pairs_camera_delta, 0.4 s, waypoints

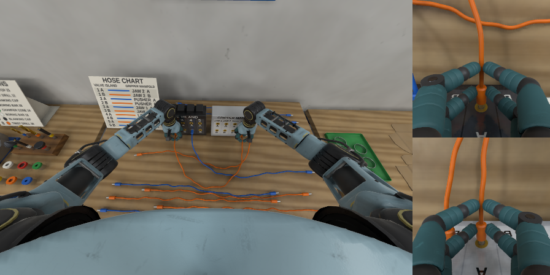R 199 0 761, 0 49 87, -100 -1 1, 2, tips 19 -9 130, 19 9 130, -19 12 131, -19 -12 130. L -173 -7 766, 0 50 87, -100 -2 1, 2, tips 19 9 130, 19 -9 130, -19 -12 130, -19 13 131. Base. Head 0 60. Camera 1575, 0 -51 -86

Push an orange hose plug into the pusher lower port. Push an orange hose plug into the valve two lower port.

R: position x=+1 y=-11 z=+6 rotation rx=+0.0 ry=+0.0 rz=+0.8 grip=-2 thumb thumb_x=+0 thumb_y=+17 thumb_z=-9 index index_x=+0 index_y=-26 index_z=-16 middle middle_x=+0 middle_y=-30 middle_z=-17 ring ring_x=+0 ring_y=+29 ring_z=-17 | L: position x=+0 y=-13 z=+7 rotation rx=+0.2 ry=-0.2 rz=-0.3 grip=-2 thumb thumb_x=+0 thumb_y=-18 thumb_z=-9 index index_x=+0 index_y=+25 index_z=-15 middle middle_x=+0 middle_y=+27 middle_z=-15 ring ring_x=+0 ring_y=-29 ring_z=-17 | base forward=+0 left=+0 turn_left=+0.0 | head pan=+0.4 tilt=-0.3
